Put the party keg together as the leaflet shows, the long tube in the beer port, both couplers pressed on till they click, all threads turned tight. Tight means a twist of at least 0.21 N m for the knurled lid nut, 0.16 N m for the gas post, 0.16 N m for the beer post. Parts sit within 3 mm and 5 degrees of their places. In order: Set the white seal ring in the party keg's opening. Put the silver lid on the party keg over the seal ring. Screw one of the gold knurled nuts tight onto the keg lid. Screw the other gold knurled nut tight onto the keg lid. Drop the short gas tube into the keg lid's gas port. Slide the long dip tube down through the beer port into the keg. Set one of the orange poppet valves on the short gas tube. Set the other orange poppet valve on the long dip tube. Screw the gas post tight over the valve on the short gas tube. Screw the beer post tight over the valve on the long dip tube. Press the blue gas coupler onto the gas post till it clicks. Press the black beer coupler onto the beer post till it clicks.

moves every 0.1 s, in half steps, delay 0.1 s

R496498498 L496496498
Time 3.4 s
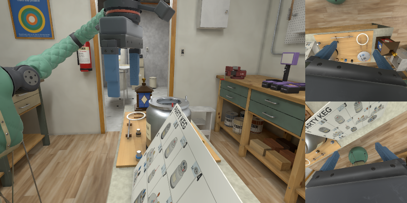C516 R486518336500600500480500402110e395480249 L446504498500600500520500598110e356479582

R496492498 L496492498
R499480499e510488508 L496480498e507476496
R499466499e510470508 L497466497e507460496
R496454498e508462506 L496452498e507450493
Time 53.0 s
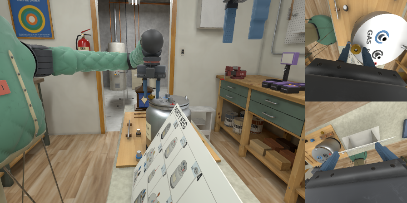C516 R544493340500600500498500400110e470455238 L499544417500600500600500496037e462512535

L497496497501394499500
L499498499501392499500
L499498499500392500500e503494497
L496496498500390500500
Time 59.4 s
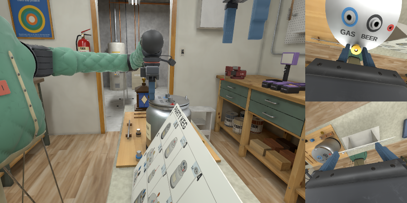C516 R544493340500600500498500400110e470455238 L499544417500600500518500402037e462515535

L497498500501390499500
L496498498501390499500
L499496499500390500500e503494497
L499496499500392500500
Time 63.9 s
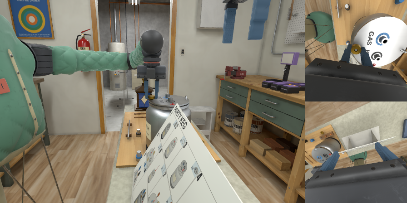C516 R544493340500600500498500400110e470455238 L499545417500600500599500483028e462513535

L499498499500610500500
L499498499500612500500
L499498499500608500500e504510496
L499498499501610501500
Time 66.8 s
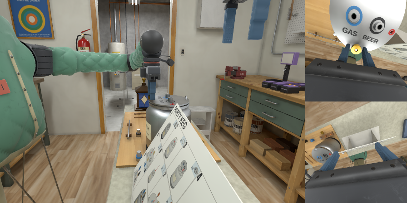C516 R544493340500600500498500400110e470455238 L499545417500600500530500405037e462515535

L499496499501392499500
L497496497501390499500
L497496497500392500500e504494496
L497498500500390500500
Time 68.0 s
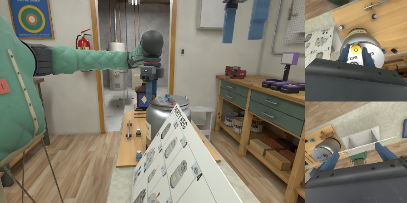C516 R544493340500600500498500400110e470455238 L499545417500600500531500595037e461510536

L497496500500390500500
L497496497500390500500e503496500
L497496497500390500500
L497496497500392500500
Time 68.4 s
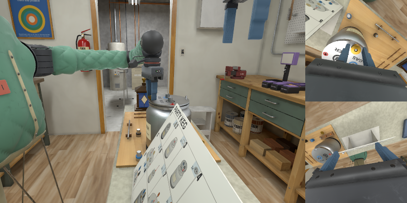C516 R544493340500600500498500400110e470455238 L499545417500600500450500587037e461508536

L499498499500392500500
L499498499501408499500e506496497
L499496499501426499463
L497496497500458500500
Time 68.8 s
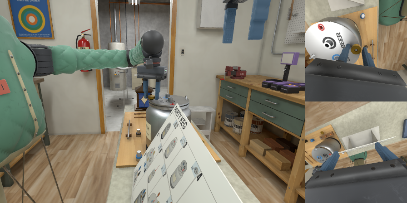C516 R544493340500600500498500400110e470455238 L499545417500600500403500526037e461507536

L496498498500486500500
hold
hold
L499498499500522500500
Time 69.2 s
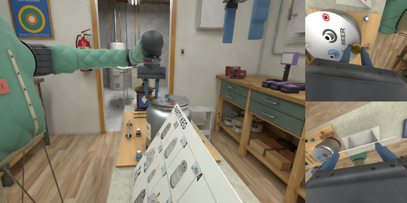C516 R544493340500600500498500400110e470455238 L499545417500600500400500507028e461507536

L499498499500550500500
L499498499500576500500
L497498497500596500500e506506497
L497498497500606500500
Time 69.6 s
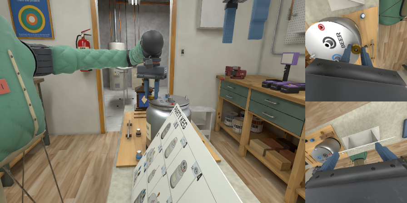C516 R544493340500600500498500400110e470455238 L499545417500600500409500541028e461508536

L497498497499608501500
L497498497499608501500
L499498499500610500500e506512495
L497498500500610500500
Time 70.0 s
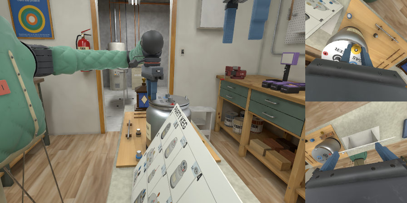C516 R544493340500600500498500400110e470455238 L499545417500600500468500595028e461509536

L497498500500608500500e503510497
L497498500499608501500
L497498500499610501500
L497498500500610500500e504510496
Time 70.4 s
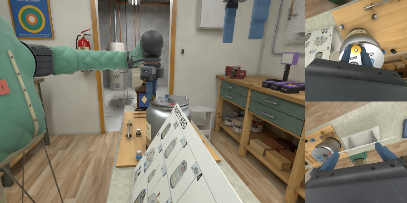C516 R544493340500600500498500400110e470455238 L499545417500600500549500587028e461510536

L497498500500610500500
L497498500501608501500
L497498500501610501500e507510493
L497498500500610500500
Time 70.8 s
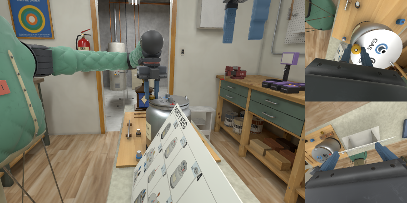C516 R544493340500600500498500400110e470455238 L499545417500600500597500523028e462512535

L497498500500610500500
L497498500500608500500e506508492
L499498499500610500500
L499498499501608501500
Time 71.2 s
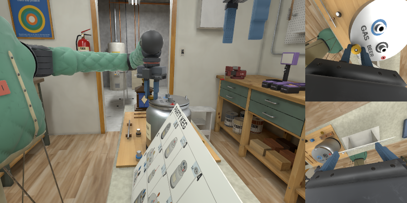C516 R544493340500600500498500400110e470456238 L499545417500600500581500441028e462513535

L499498499501608501500e504508499
L499498499500608500500
L499498499500610500500
L499498499500610500500
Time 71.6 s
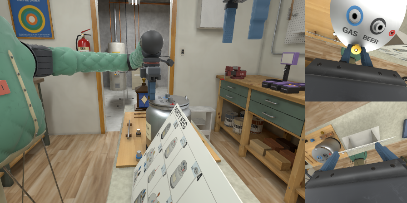C516 R544493340500600500498500400110e470455238 L499545417500600500512500401028e462514535

L499498499500608500500e504508496
L499498499500610500500
L499498499501594501500
L499498499501576501500
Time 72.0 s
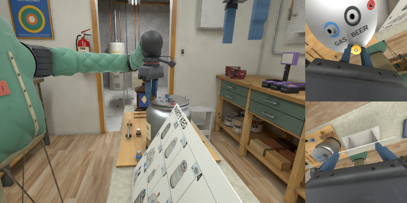C516 R544493340500600500498500400110e470456239 L499545417500600500433500425028e462516535

L499498499500552500500
hold
hold
L499498499500500500510
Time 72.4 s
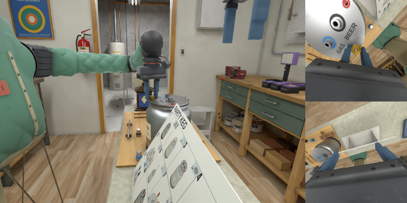C516 R544493340500600500498500400110e470456239 L499545417500600500410500456028e462517535

L499498499500500500509
hold
hold
L497496497
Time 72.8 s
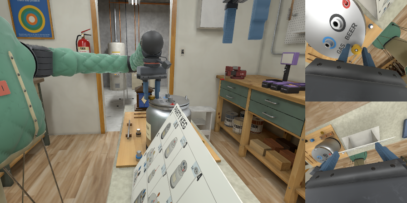C516 R544493340500600500498500400110e470456239 L499545417500600500410500456037e462517535

L497496497500484500500e504500496
L497496497500460500500
L496496498500434500500
L497498500500412500500e501498499
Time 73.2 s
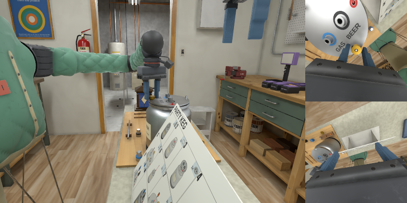C516 R544493340500600500498500400110e470455238 L499545417500600500421500438037e462516535

L499498499500400500500
L499496499501396499500
L497496497501394499500
L497498497501394499500e503496500
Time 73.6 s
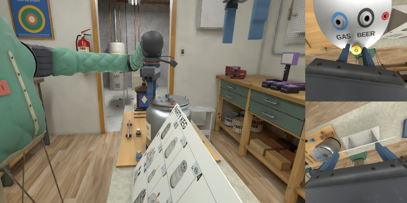C516 R544493340500600500498500400110e470455238 L499545417500600500486500401037e462515535

L499498499500396500500
L499496499500394500500
L497496500501394499500
L497496500501396499500e503492497
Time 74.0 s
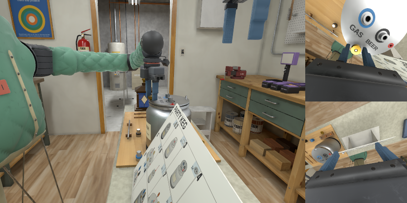C516 R544493340500600500498500400110e470455238 L499545417500600500562500421037e462514535

L497496497500396500500
L497498497500396500500
L497498497500394500500
L499496499501394499500e506496495
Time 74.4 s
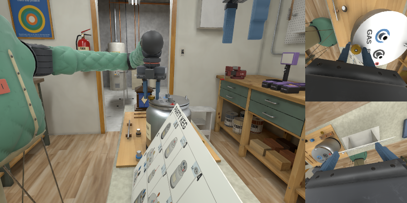C516 R544493340500600500498500400110e470455238 L499545417500600500600500490037e462513535

L499496499501396499500
L497496497500396500500
L496498498500410500500
L497498500500428500463e501498499
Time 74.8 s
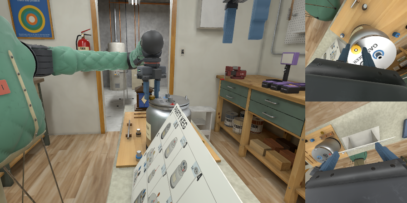C516 R544493340500600500498500400110e470455238 L499545417500600500577500564037e462511535

L499496499500454500500
hold
L499498499
L499498499500500500500
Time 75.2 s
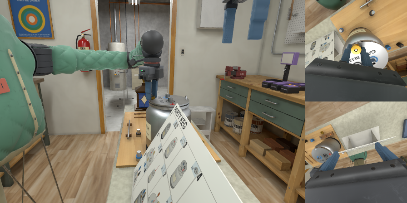C516 R544493340500600500498500400110e470455238 L499545417500600500556500583028e462510535

L499498499500514500500
L499498499500540500500
L499498499500568500500
L499498499500590500500
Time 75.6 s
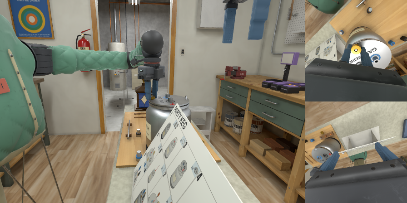C516 R544493340500600500498500400110e470455238 L499545417500600500572500569028e462511535

L499498499500600500500e506508495
L499498499500606500500
L499498499500608500500
L499498499499604501500e503506497
